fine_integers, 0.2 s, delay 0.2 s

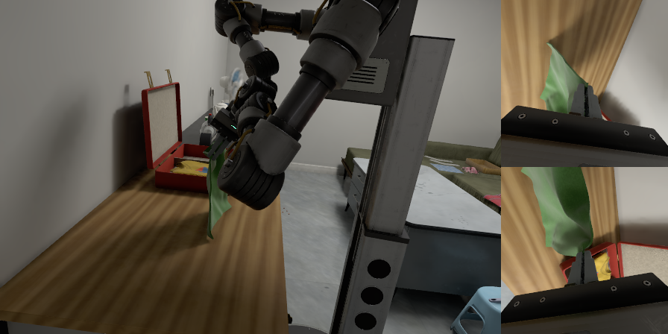R 403 -95 253, 50 10 -86, 85 9 51, 3. L 383 103 252, 51 0 -86, 85 11 51, 4. Base. Camera 135 973 520, 15 -94 -31, -98 -19 10
40256,-9486,25308,18276,20597,6101,251,38265,10294,25250,18030,20115,4985,388,0,0,0

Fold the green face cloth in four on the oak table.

40866,-8968,26408,18138,20438,6367,0,38891,11108,26181,18063,19920,5263,303,0,0,5
